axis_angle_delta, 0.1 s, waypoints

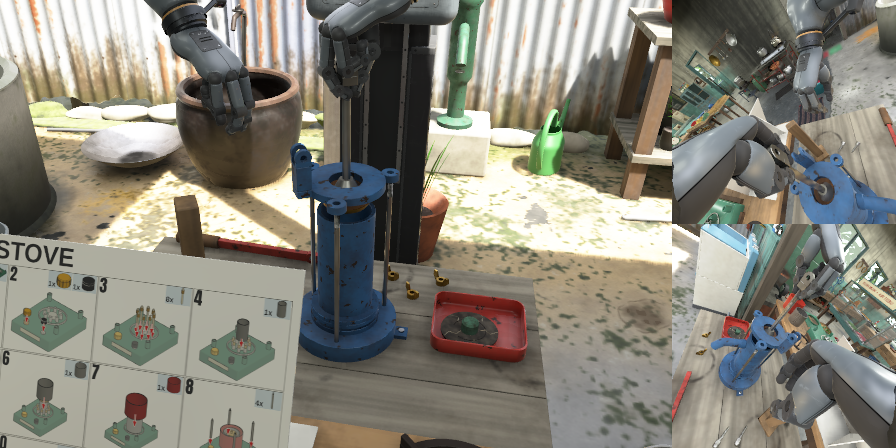R 468 -185 339, -1 1 -100, 59 81 0, 23, tips 17 27 124, 25 67 125, 6 67 124, -13 41 66. L 515 2 416, 4 -2 -100, -50 86 -4, 1, tips 17 -37 123, 24 -57 125, 6 -52 123, -14 -43 56. Base. Camera 1312 126 685, -85 -15 -51, -17 98 0

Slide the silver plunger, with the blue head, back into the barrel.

right position: -0.2 0.0 0.1; rotation: 0.88 -0.32 0.36 0.9; gripper: 2.4; thumb: 0.0 0.1 -0.1; index: 0.0 0.1 0.0; middle: 0.0 0.1 0.0; ring: 0.0 0.0 0.0
left position: -0.2 0.0 0.5; rotation: -0.76 -0.64 0.05 0.3; gripper: 0.0; thumb: 0.7 -3.4 -1.8; index: -0.2 2.1 -0.9; middle: 0.0 1.3 -0.8; ring: 0.0 0.0 0.1
base: 0.0 0.0 0.0
